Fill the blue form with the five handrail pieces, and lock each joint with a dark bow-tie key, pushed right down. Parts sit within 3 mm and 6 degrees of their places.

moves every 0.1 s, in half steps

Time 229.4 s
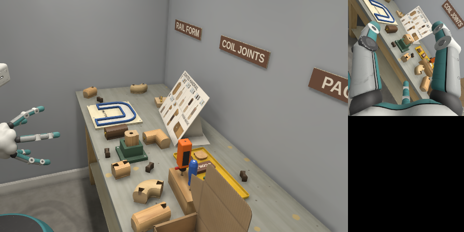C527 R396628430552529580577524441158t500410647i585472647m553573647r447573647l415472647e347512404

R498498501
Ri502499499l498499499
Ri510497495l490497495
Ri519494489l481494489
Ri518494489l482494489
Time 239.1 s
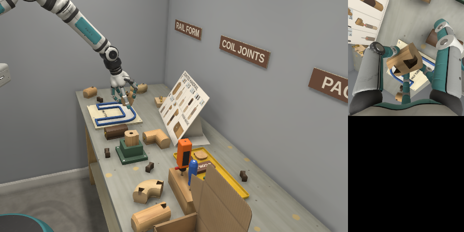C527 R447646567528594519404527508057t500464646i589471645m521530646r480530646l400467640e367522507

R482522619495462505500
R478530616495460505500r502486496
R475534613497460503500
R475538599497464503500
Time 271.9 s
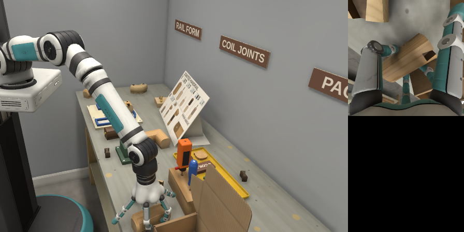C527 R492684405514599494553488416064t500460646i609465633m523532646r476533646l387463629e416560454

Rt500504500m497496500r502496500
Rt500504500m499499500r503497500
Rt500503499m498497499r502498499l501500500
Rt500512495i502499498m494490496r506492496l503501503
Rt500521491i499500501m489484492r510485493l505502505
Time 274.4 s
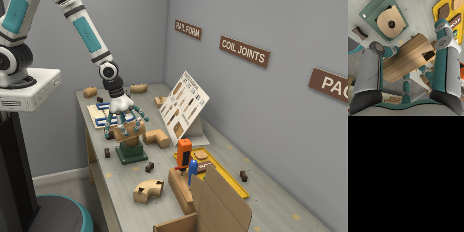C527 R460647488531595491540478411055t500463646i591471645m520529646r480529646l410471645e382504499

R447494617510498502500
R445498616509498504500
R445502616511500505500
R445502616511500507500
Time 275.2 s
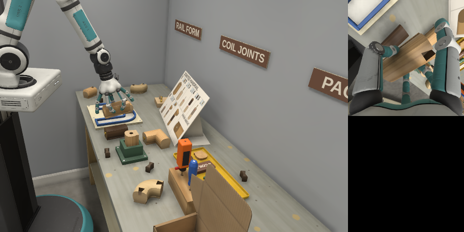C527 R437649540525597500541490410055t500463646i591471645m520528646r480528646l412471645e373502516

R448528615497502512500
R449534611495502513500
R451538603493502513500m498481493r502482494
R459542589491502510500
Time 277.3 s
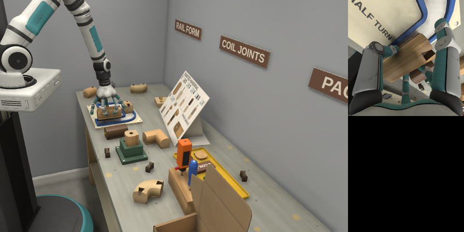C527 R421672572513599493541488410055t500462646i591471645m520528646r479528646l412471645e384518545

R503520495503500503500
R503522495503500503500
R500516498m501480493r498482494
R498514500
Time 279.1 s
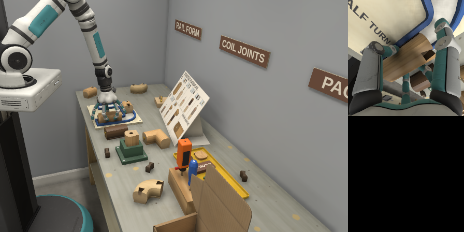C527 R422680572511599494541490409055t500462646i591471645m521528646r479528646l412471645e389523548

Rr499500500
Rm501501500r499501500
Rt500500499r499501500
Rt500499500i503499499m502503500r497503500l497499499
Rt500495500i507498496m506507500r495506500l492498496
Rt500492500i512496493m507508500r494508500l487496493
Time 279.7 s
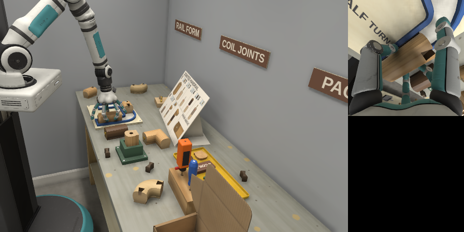C527 R422680572511599494541490409064t500458647i593470644m523531646r477531646l409470644e389523548

Rt500494500i514495490m505506501r496506501l487496492
Rt500498500i513495490l488496492
Ri508497493l490497493
Ri508498493m500501500r500501500l492498494
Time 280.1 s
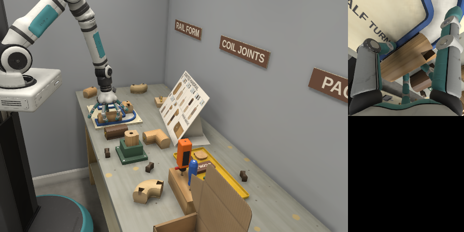C527 R422680572511599494541490409077t500452647i605466636m528537647r473537647l395466636e389523548

R496486499i507498494l494498495
R494470499i507498494
R493450496500502498500i504499496l497499498
R496434493502506499500
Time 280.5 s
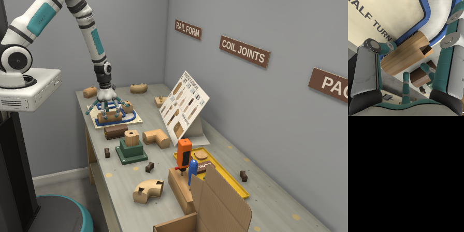C527 R421674572511599494541490409078t500453647i612464630m528538647r473538647l388463630e385519545

R509428463507522496500i502499498
R527432426515542491500i502499498
R539440403521556489500i503499497
R544446394523560489500i501500499l498499498
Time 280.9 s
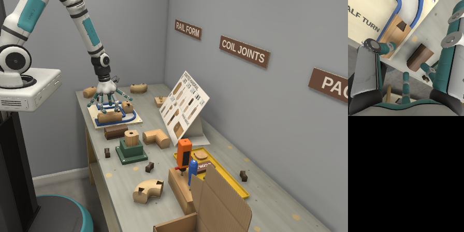C527 R427659559516599501513499401078t500453647i612464630m528538647r473538647l389464631e379507528

R545456390520562493500
R545462390516562494500
R547470388514560495500l499500499
R548476386512560495500
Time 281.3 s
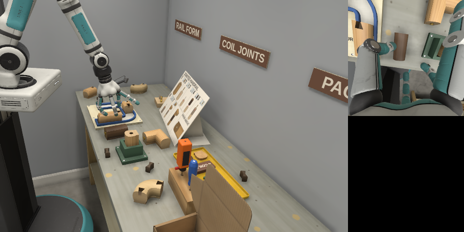C527 R436652538522597506472512405078t500453647i613464629m528538647r473538647l387463629e375502513

R547482382511560497500
R547486382509560498500
R547492382509560498500
R547496382509560498500
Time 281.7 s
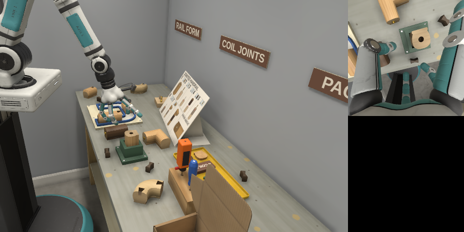C527 R448648509527596503429522433078t500453647i613464629m528538647r473538647l387463629e376502504

R545498381507560496500
R545502381507560496500
R545508381511560497500
R543512379514558495500
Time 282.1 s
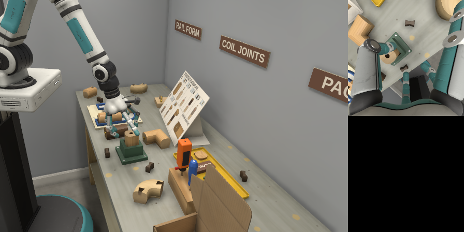C527 R458648484529596498408528473078t500453647i613464629m528538647r473538647l387463629e382505495

R543516381517558498500
R542520383520560501500
R544526383526560505500
R544530385528558505500
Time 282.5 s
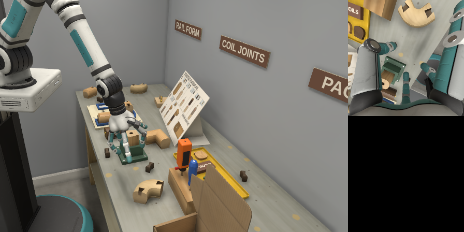C527 R466652461528596500405528515078t500453647i613464629m528538647r473538647l387463629e392513482

R539532395527554507500
R534532410523548508500
R528534433517536506500
R522538456511524505500
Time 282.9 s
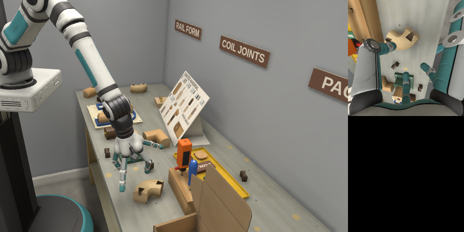C527 R475660439524597509418516555078t500453647i613464629m528538647r473538647l387463629e401525468

R516538479506514501500
R511536497
R505524503
R501510502
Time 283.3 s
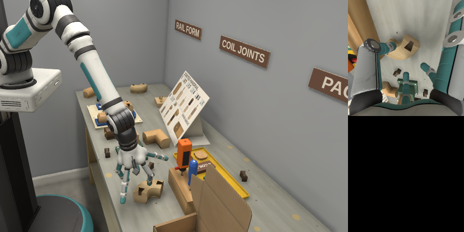C527 R478669435523597511423512562078t500453647i613464629m528538647r473538647l387463629e406532464

hold
R498498501
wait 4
R498498501
R499498504
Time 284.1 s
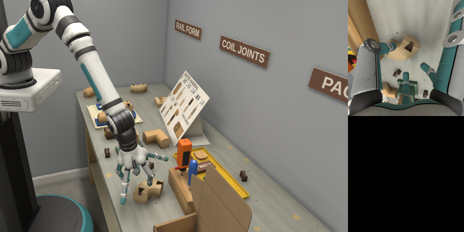C527 R479669435524597510423512562078t500453647i613464629m528538647r473538647l387463629e406532465

hold
R498498501
hold
hold
R501514502t500502500m499498500r501498500
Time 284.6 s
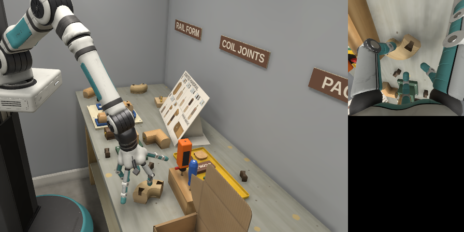C527 R479669436524597510423512562078t500453647i613464629m528538647r473538647l387463629e406532465

R507532504500498500500t500504499i499500501m498497499r502497499l501500501
R511548505t500501500i500499500m499499500r501499500l501500500
R511552507500496500500t500503500i499500500m498498500r501498500l501500501
R509546506t500500501i500500499m500501500r500500501
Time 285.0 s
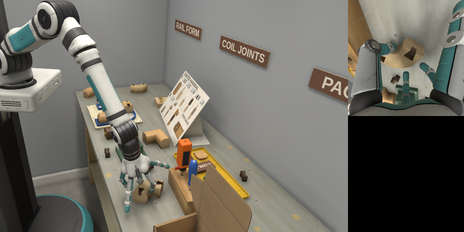C527 R481680437523597511421512560072t500456646i612463630m526536647r474536646l388463629e410539463

R507532504i501500499l499500499
R501516502500500500500t500499500m500501500
Ri501500500
Rl497499497
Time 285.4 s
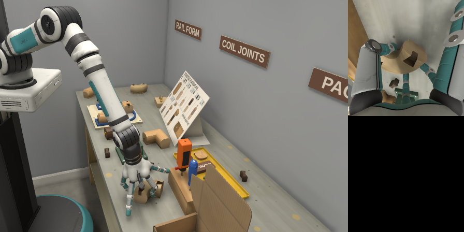C527 R482683437523597511421511560073t500455647i614463628m526537646r474536647l390464632e413543462

hold
Rt500502500m499498500r502498500l497499497
Rt500505500m498496500r503495500
Rm498496500r503495500
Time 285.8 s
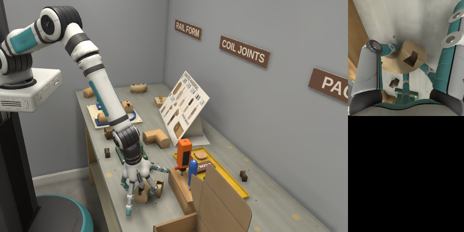C527 R482683437523597511421511560068t500458647i613463629m525534646r476533647l389464631e412543462

Rt500505500m497496500r503495500
Rt500505500m497496500r504495499
Rt500505500m497496500r504495500
Rt500502500m497496500r504496500
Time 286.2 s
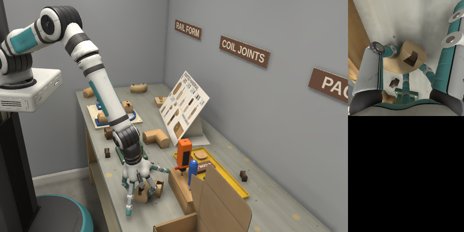C527 R482683437523597511421512560057t500463647i613463629m522530646r479529647l390464632e412543462

Rt500499500m497496500r500500499
Rm497496500r500500499
Rm497496500
Rt500508497i499500501m497496498r504494498l498499498
Rt500519493i497501503m492489494r510486494l501500500
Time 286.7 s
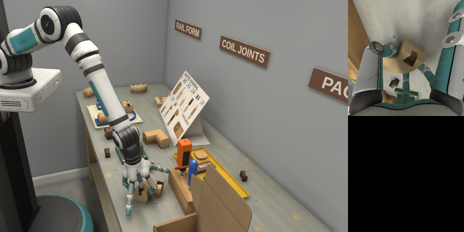C527 R482683437523597511421511560053t500462646i613463629m519527647r480528646l390464632e412543462

Rt500529487i494502505m487482489r514480490l503501503
Rt500529486i493502506m486479488r515479489l506502505
R500494502i494502505l505502504
R500480502i494502505l505502504
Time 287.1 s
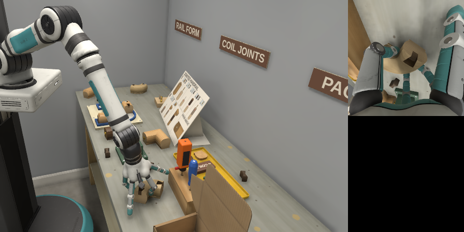C527 R482683437523597511421511560051t500465646i606466636m518527646r482527646l396466637e412543462

R498462501i494502505m487479488r513478488l505502504
R496442507498494500500i494502504l505501503
R494428517495484497500i497501502l502501502
R488422540485464492500
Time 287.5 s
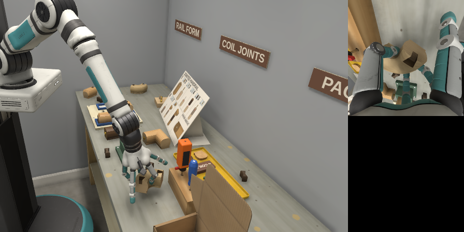C527 R482672439523597511418513555050t500465646i599468640m518527646r482527646l401468641e408535466

R481424565476444488500i497501502m488479489l502501501
R480430577472434489500
R480434579472432489500
R478438579471432491500l503501502
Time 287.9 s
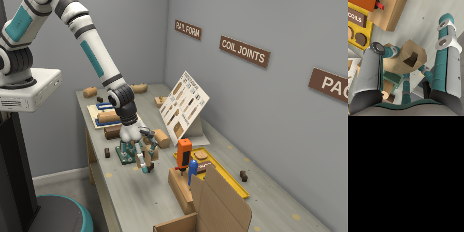C527 R477655456529596502404529501050t500465646i597469642m518527646r482527646l403469642e399519478

R476442578471432493500l504501502
R477446581471432493500
R477452583472432495500
R474458584474432497500i499500500m489478489l502501501
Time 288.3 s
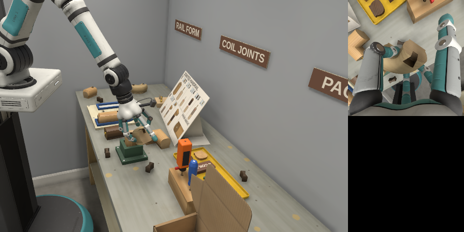C527 R472644475534594497420527447050t500465646i597469642m518527646r482527646l407470644e388508490

R474464586476432498500
R471468590478432498500
R470474591480430499500i497501502l502500501
R470480593480430497500
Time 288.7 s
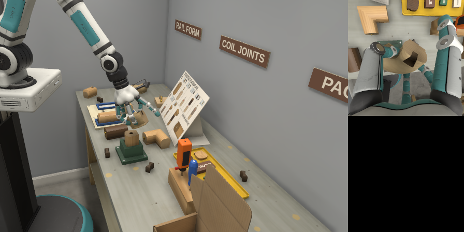C527 R467639492536593498454516413050t500465646i595469642m518526646r482527646l408470644e378503499

R467484595482432497500
R467488595482432497500
R467492595484432498500i500500499r512477488
R467494597484432498500
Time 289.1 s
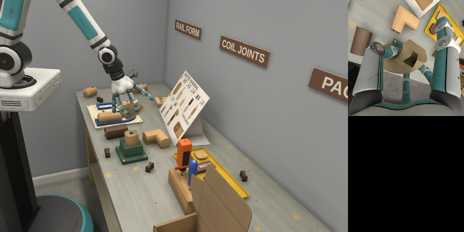C527 R461636514538593504505502400050t500465646i592470644m518526646r482527646l409470645e372500504

R467496597482430497500
R469496597482430497500i497501501m489478489
R467498597484432498500
R467502597485432496500
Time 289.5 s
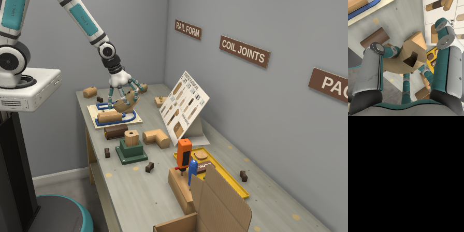C527 R454636536536593510555488417050t500465646i591470644m518526646r482527646l409470645e369500509

R467504597485430496500
R469504597485430496500
R469504595485432496500
R469508595485432494500
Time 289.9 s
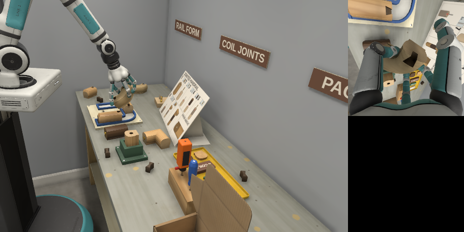C527 R446638560532593516591475465050t500464646i590471645m519526646r482527646l410470645e369501515

R469510595485430494500
R469510597483430494500
R467514597481432493500
R467518595479432493500
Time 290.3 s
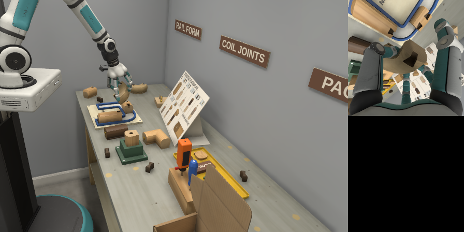C527 R440641579528594518594470513050t500464646i590471645m519526646r482527646l410470645e372504525

R467518595477432492500m490478489r511477487
R466520592475432494500
R466524592473432493500
R468528593469432494500
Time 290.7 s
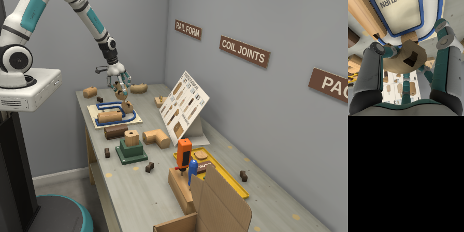C527 R432647603524596511567475570050t500464646i590471645m519526646r482526646l410470645e375510539

R466532590466434495500
R467536589465436499500
R467536589465436501500
R471538581467440502500
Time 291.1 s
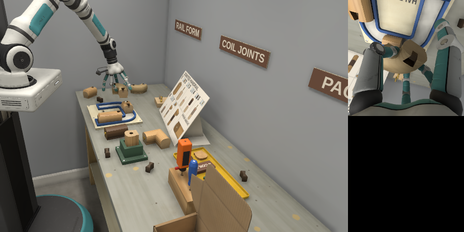C527 R425656623523597496524499597050t500464646i590471645m519526646r482526646l410470645e376523557

R474542570470448503500
R482548545481466503500
R491554520491482502500
R497548503
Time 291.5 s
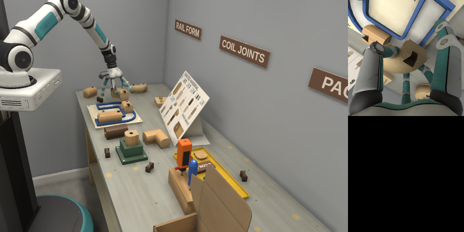C527 R422668631522597488501512599050t500464646i590471645m519526646r482526646l410470645e376537569

R499538496500498500500
R499520496
R499506498
hold
